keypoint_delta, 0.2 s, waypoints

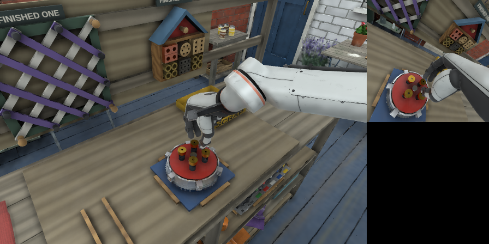R 58 460 496, -2 100 3, -39 -4 92, 29, tips 20 41 176, 34 91 178, 9 92 178, -14 57 89, -31 56 82. Base. Camera 614, 2 63 78, 100 -3 0

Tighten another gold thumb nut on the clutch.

R508500494506502503483499501t501500500i500500500m500500500r500499503l501500501 B500500500
